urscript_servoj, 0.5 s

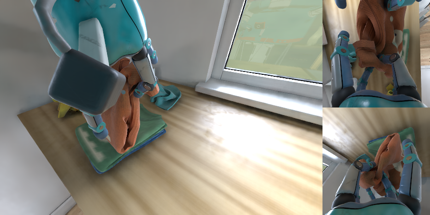R joints 96 10 -77 111 69 -103 55, 330 48 188, 44 -8 -90, 42 90 12, 5, tips 0 -11 121, 75 0 122, 0 7 119, -75 0 122. L joints 81 58 -74 108 -73 65 -117, 424 122 186, -9 -41 -91, -100 2 9, 4, tips 0 10 121, 77 0 122, 0 -8 119, -76 0 122. Torso joints 401. Base. Head 0 35. Camera 165 1 270, 82 0 -57, 0 -100 0
servoj([1.6736, 0.1681, -1.3423, 1.9302, 1.2075, -1.7895, 0.9529]) # right
rq_move(246) # right
set_thumb([0.000, -0.011, 0.121]) # right
set_index([0.075, 0.000, 0.122]) # right
set_middle([0.000, 0.007, 0.119]) # right
set_ring([-0.075, 0.000, 0.122]) # right
servoj([1.4115, 1.0078, -1.2970, 1.8837, -1.2760, 1.1344, -2.0474]) # left
rq_move(246) # left
set_thumb([0.000, 0.010, 0.121]) # left
set_index([0.077, 0.000, 0.122]) # left
set_middle([0.000, -0.008, 0.119]) # left
set_ring([-0.076, 0.000, 0.122]) # left
set_torso([0.401])
set_base([0.000, 0.000, 0.0000])
set_head([0.0018, 0.6119])

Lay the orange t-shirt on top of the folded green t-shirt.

servoj([1.6731, 0.1707, -1.3422, 1.9319, 1.2071, -1.7888, 0.9511]) # right
rq_move(255) # right
set_thumb([0.000, 0.006, 0.110]) # right
set_index([0.076, 0.000, 0.122]) # right
set_middle([0.000, -0.013, 0.104]) # right
set_ring([-0.076, 0.000, 0.121]) # right
servoj([1.4117, 1.0053, -1.2977, 1.8816, -1.2767, 1.1343, -2.0465]) # left
rq_move(255) # left
set_thumb([0.000, -0.008, 0.109]) # left
set_index([0.077, 0.000, 0.121]) # left
set_middle([0.000, 0.015, 0.103]) # left
set_base([0.003, -0.002, 0.0366])
set_head([0.0016, 0.6144])
